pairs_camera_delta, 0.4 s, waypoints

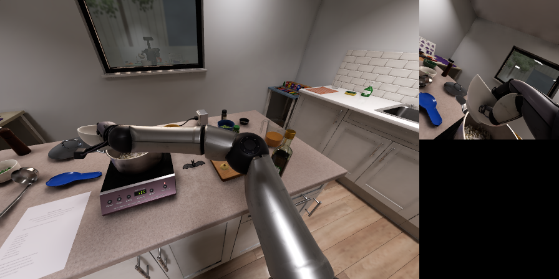R -364 6 475, -59 50 63, -44 -86 27, 0, tips 13 32 103, 18 44 105, 4 41 102, -10 41 100. Base. Head -19 35. Camera 1464, 0 -81 -58

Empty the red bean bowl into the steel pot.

position x=+1 y=-3 z=+0 rotation rx=-8.0 ry=-3.6 rz=+5.0 thumb thumb_x=+1 thumb_y=+34 thumb_z=-21 index index_x=-2 index_y=-20 index_z=-11 middle middle_x=+0 middle_y=-11 middle_z=-8 ring ring_x=+1 ring_y=-5 ring_z=-3 | base forward=+0 left=+0 turn_left=+0.0
